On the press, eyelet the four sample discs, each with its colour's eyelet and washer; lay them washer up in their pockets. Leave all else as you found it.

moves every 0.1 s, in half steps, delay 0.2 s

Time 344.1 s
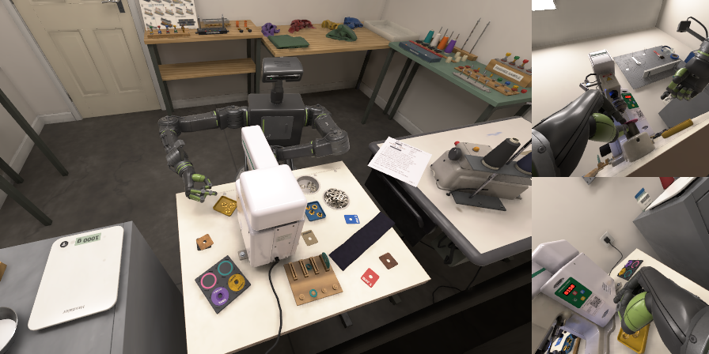C547 R462661381595518475474500403000t521544580i517548625m506544574r490540566l478539560e392669485 L498669408475521405505598520000t515462625i516448626m506456574r490460566l478461559e582656450

Lm500500497r500500497
Lm500500497r500500497l500500498
R503494501 L502496499m500500497r500500497l500500498
R504480500502502503500 L503486501
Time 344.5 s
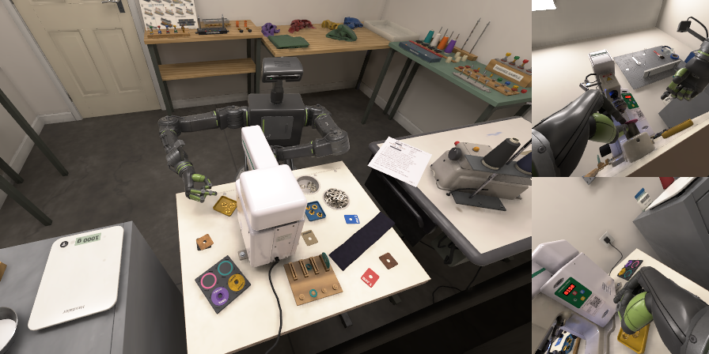C547 R462661381595518475474500403000t521544580i517548625m506544574r490540566l478539560e392669485 L498669408475521405505598520000t515461624i517448625m507456570r490460562l479461556e582656450

R509462499505504508500 L505476504i501507498m500500497r500499498l500499498
R513436499507506515500e510458486 L514476519500500500500
R515418498507510519500e516448481 L521480537502502499500
R517404497508512521500e524442474 L523474556507506500500t501493498i501508497m500499499r499499499l500499499e525474510
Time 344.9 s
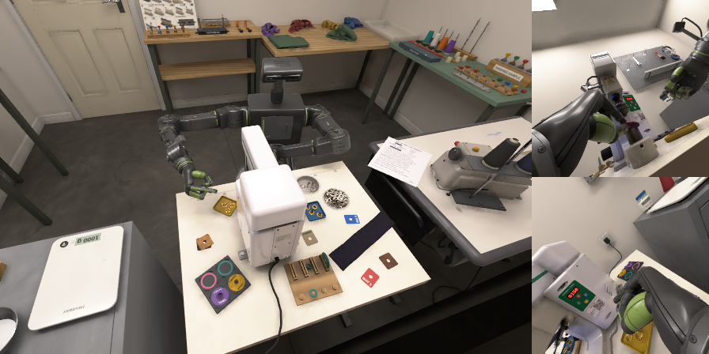C547 R462656381594522473472501404000t521544580i517548625m506544574r490540566l478539560e393667485 L499666408475521405505598520000t515460624i517448626m507456566r490460559l479460554e583655451

R517402497511512521500e532436468 L520468570513512501500e529470513
R518398496511512521500e540430466 L523464578515512502500e530470514
R518398496509512522500e547424466 L525462574512510504500e528474515
R518400496509512522500 L527468554505504504500
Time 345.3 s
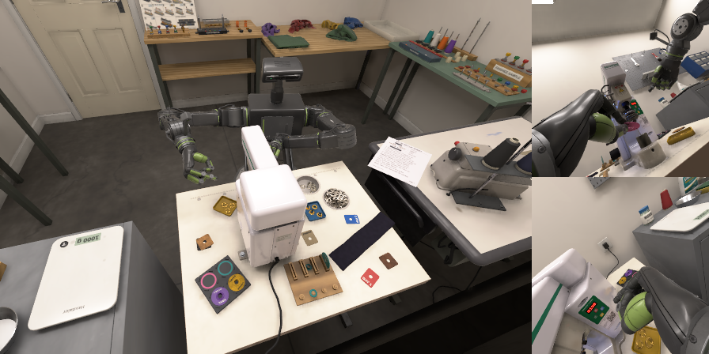C547 R465636380586539468464503407000t521544580i517548625m506544574r490540566l478539560e398655479 L503661421469527409506596527000t514461624i517449625m507455565r490459558l478459553e589650453

R518402496511512521500 L523480530498498504500
R517408494511512521500 L515490512
R516418495507510519500 L505496504498498501500
R513440499504508514500 Lt503492498i501506498r500499499
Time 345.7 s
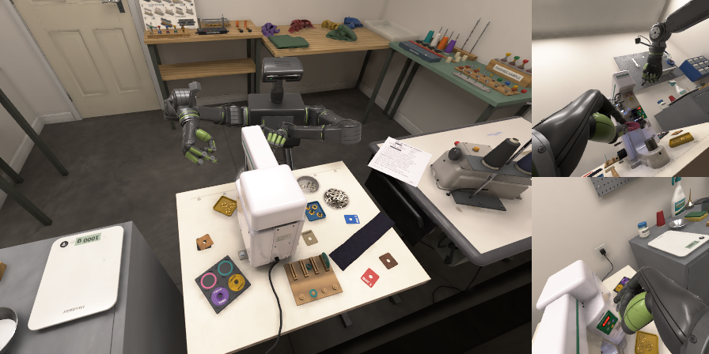C547 R468616378576555464455503411000t521544580i517548625m506544574r490540566l478539560e410638472 L507656431467529410504596529000t514461624i517449625m507455565r490459558l478459553e593646455

R509460499504506510500
R504480500
hold
hold
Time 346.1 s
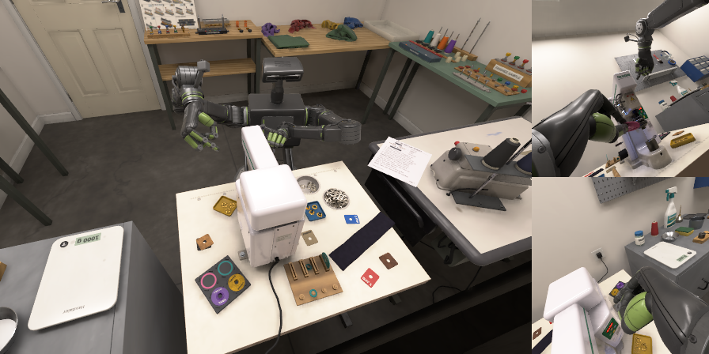C547 R470605377568563462450502413000t521544580i517548625m506544574r490540566l478539560e423627469 L507655431467528410503596529000t515460624i517448626m507455565r490458557l478459553e593646455

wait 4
R503498501
hold
hold
hold
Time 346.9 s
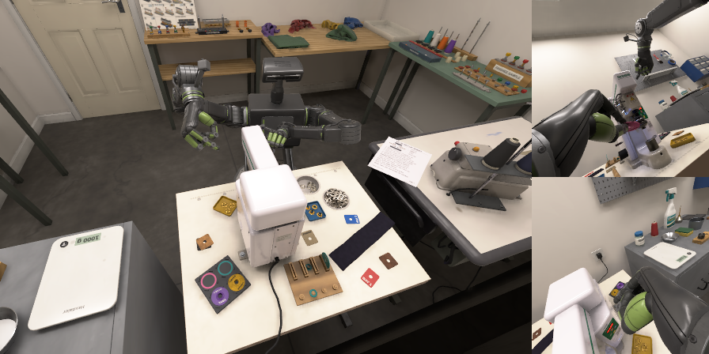C547 R470605377568563462450502413000t521544580i517548625m506544574r490540566l478539560e424626468 L507655431467528410503596529000t515460624i517448626m507455565r490458557l478459553e593646455

B500499501
B501494503
B502487506
B503480509
B503474512
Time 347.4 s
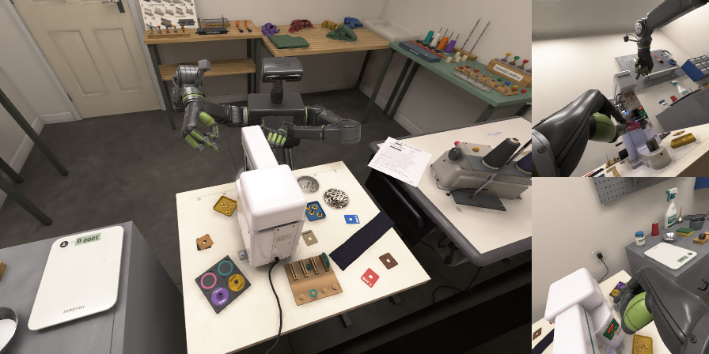C547 R470604377568563463451502413000t521544580i517548625m506544574r490540566l478539560e423626468 L507655431468528410503596529000t515460624i517448626m507455565r490458557l478459553e592646455

B504469515
B505463518
L500498500 B506457521
B507452523
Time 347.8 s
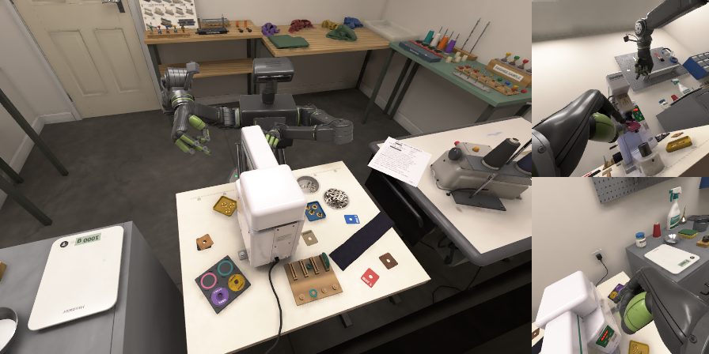C547 R464605372570563465454502411000t521544580i517548625m506544574r490540566l478539560e415626462 L499655428471528408502596529000t515460624i517448626m507455565r490458557l478459553e584646455

B508447525
B509443527
B509440529
B510437531
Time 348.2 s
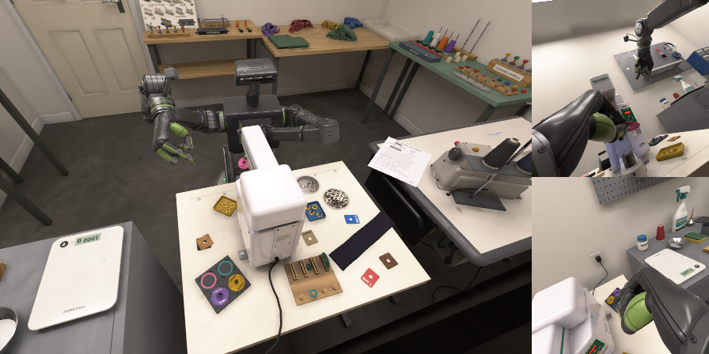C547 R455605363572563471461502408000t521544580i517548625m506544574r490540566l478539560e400626450 L485655421478528407500596529000t515460624i517448626m507455565r490458557l478459553e570646455

B510433533
B510432533
B511431533
B511430533
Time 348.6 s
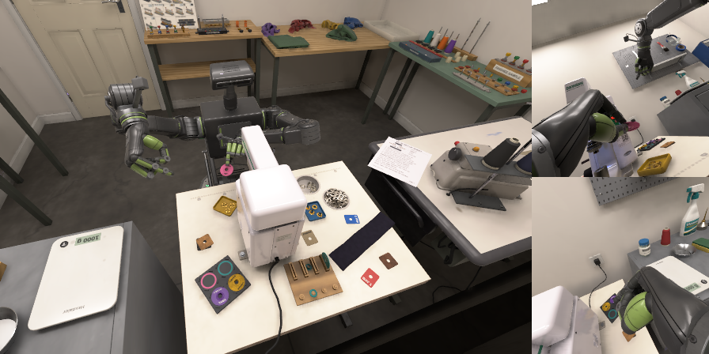C547 R444605350574563478470502405000t521544580i517548625m506544574r490540566l478539560e381626432 L468655411487528405497596529000t515460624i517448626m507455565r490458557l478459553e550646453

B511430534
B511431534
B511431534
B510433532
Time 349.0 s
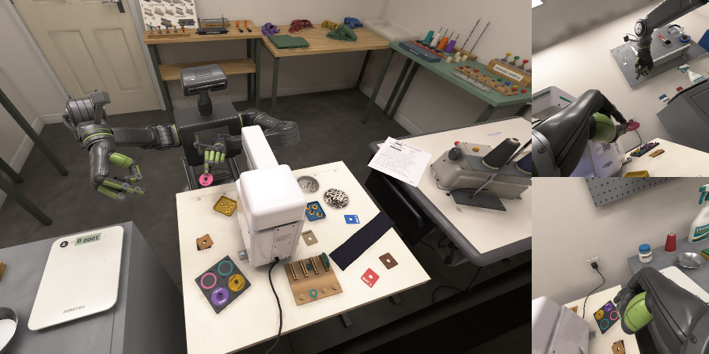C547 R433605335576563485480502402000t521544580i517548625m506544574r490540566l478539560e363626410 L451655398497528404494596528000t515460624i517448626m507455565r490458557l478459553e528646448

B510435531
B510438530
B509442528
B508445526
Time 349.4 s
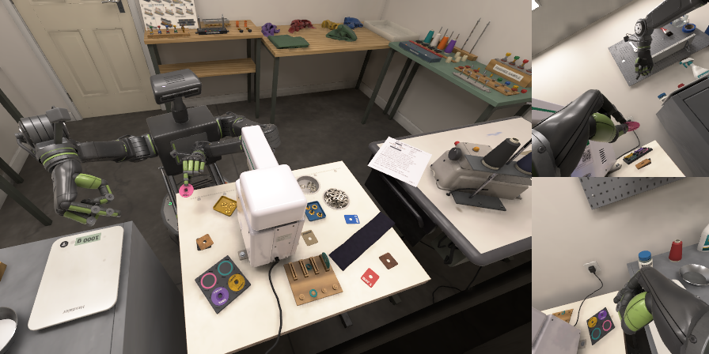C547 R424605320577563493489502401000t521544580i517548625m506544574r490540566l478539560e347626387 L436655385506528404492596528000t515460624i517448626m507455565r490458557l478459553e507646442

B507450524
B506456522
B506461519
B505466516
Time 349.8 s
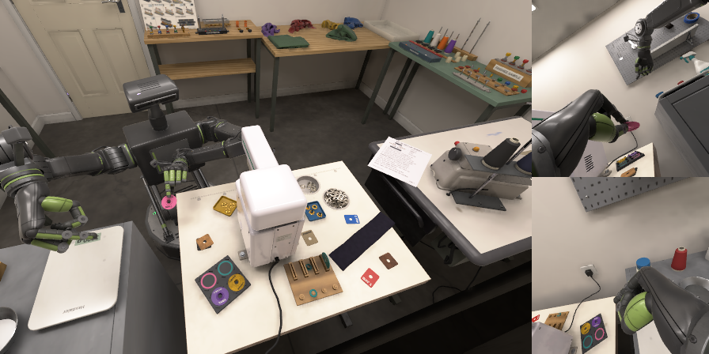C547 R418605307578563499497502400000t521544580i517548625m506544574r490540566l478539560e336626368 L425655373514528405490596527000t515460624i517448626m507455565r490458557l478459553e491646435

B504472513
B503478511
B502485507
B501492504
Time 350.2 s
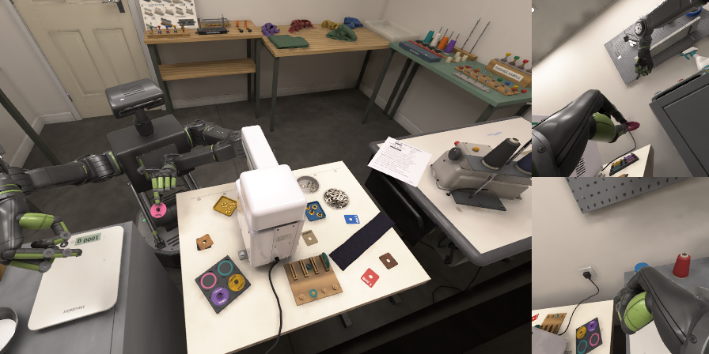C547 R415605299578563503502502400000t521544580i517548625m506544574r490540566l478539560e330626355 L419655365518528406488596527000t515460624i517448626m507455565r490458557l478459553e482646430

hold
hold
hold
hold
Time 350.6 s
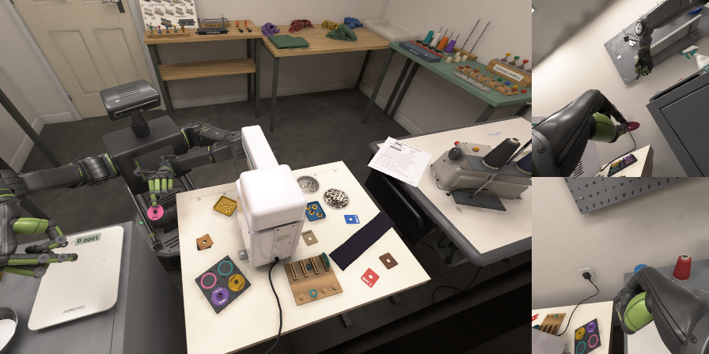C547 R415605298578563503503502400000t521544580i517548625m506544574r490540566l478539560e328626351 L418655363519528406488596526000t515460624i517448626m507455565r490458557l478459553e479646429

hold
hold
hold
L514498489507496503500
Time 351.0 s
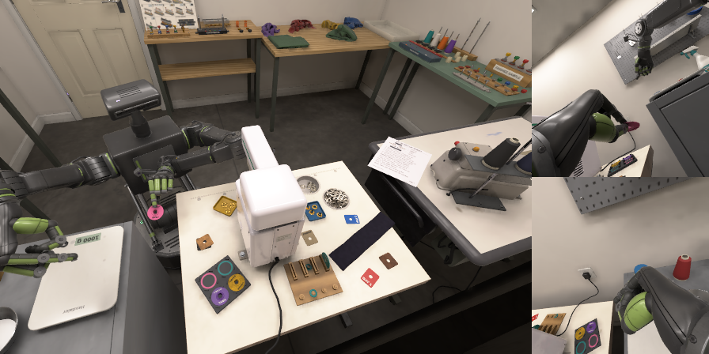C547 R415605298578563503503502400000t521544580i517548625m506544574r490540566l478539560e328626351 L418655363519528406488596526000t515460624i517448626m507455565r490458557l478459553e479646429

L527498471513492506500
L541500456521490508500e515500517
L551500445528486511500e516496518
L556498442529484513500e511496514
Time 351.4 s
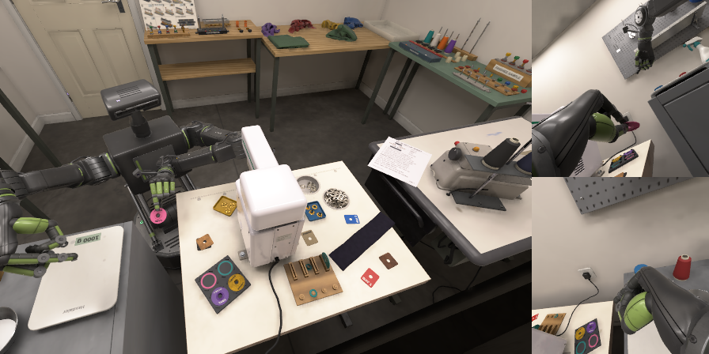C547 R415605298578563503503502400000t521544580i517548625m506544574r490540566l478539560e328626351 L422656359522535409484593532000t515460624i517448626m507455565r490458557l478459553e480646429

L556498439529484513500e505496508
L556498439529486513500e500494504
L558498438531486511500e494492499
L558498438531484511500e489494490
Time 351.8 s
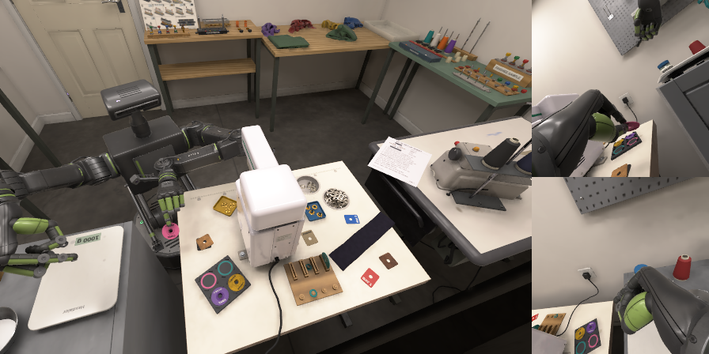C547 R415605298578563503503502400000t521544580i517548625m506544574r490540566l478539560e328626351 L435657346527557422471582550000t515460624i517448626m507455565r490458557l478459553e482646432

L557500436531484511500e482494483
L559500435529484513500e476496477
L559498435529484513500e468494471
L559498435530484510500e459496464
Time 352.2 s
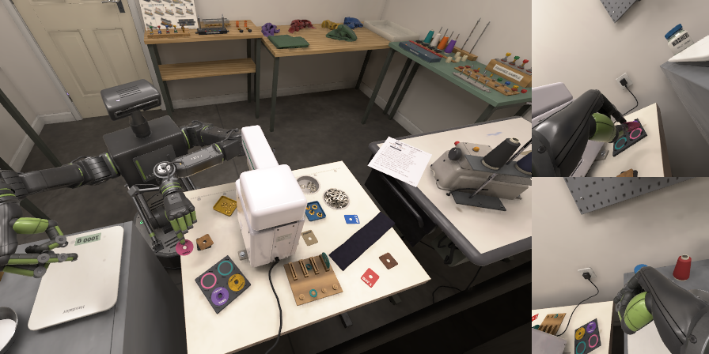C547 R415605298578563503503502400000t521544580i517548625m506544574r490540566l478539560e328626351 L448658333528576441457565563000t515460624i517448626m507455565r490458557l478459553e480644431

L558500438530484510500e450500458
L552508444525486510500e446504456
L543516452521490508500
L527524471512494504500
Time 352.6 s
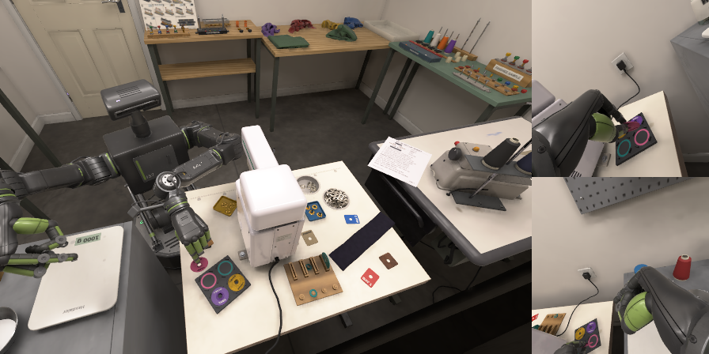C547 R415605298578563503503502400000t521544580i517548625m506544574r490540566l478539560e328626351 L460660320526589463444545569000t515460624i517448626m507455565r490458557l478459553e472644423

L511526491506496501500
L503516501
L501504502
hold
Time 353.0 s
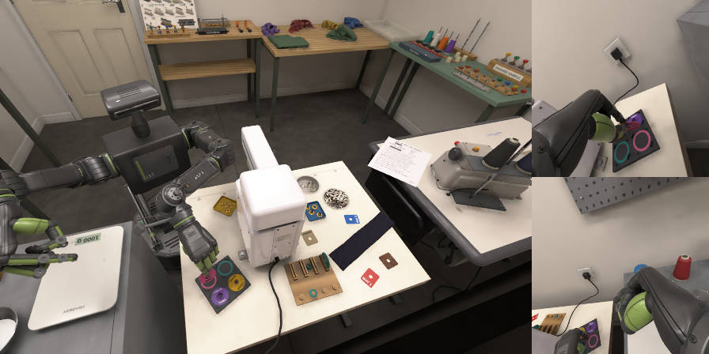C547 R415605298578563503503502400000t521544580i517548625m506544574r490540566l478539560e328626351 L465665315524593472440537571000t515460624i517448626m507455565r490458557l478459553e465646417

hold
L503510498
L508524495t503493498i501508497
L507524496
L504516500t503495499i501506498
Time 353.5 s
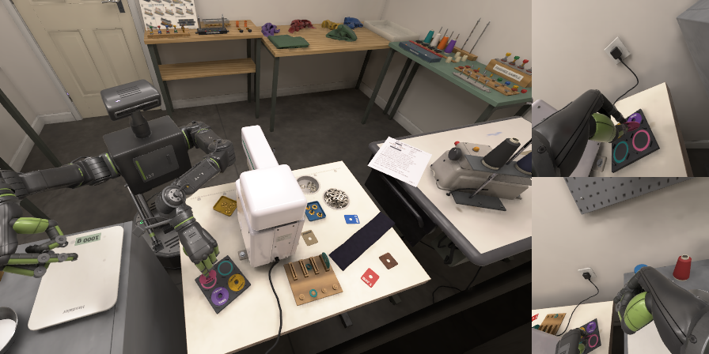C547 R415605298578563503503502400000t521544580i517548625m506544574r490540566l478539560e328626351 L465666314524593472440537571000t515460624i517448626m507455565r490458557l478459553e465647417

L501508502t500498499i500502499
Lt500501500i500498500
Lt500503500i500496500
Lt500505500i499495500
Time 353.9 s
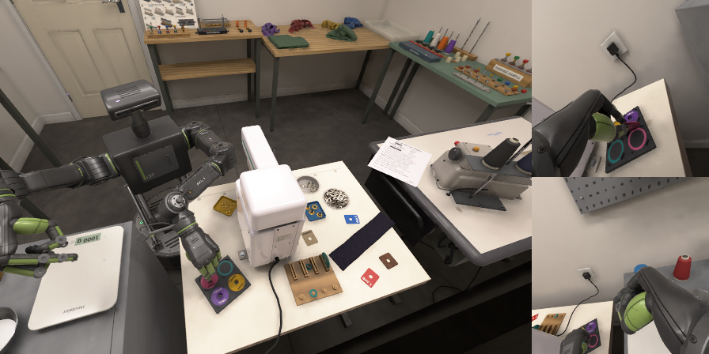C547 R415605298578563503503502400000t521544580i517548625m506544574r490540566l478539560e328626351 L466671313524593472440537571000t515461625i517448625m507455565r490458557l478459553e466650416

Lt500508500i499491500m500500502r500502503l500501502
Lt500505500i499493500m500501507r500503504l500501504
Lr500501506
Lm500500504l500500503
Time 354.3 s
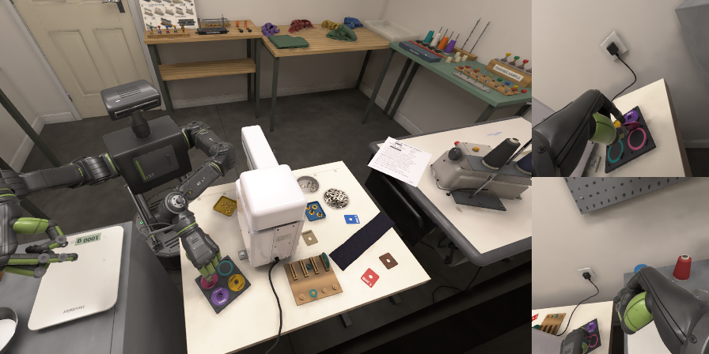C547 R415605298578563503503502400000t521544580i517548625m506544574r490540566l478539560e328626351 L466671313524593472440537571002t515466625i516443625m507455565r490458558l478459553e466650416

Lm500500502r500499503
Lm500500502r500500502l501500502
L499496506r500500502
L495496508t500499500m500500502
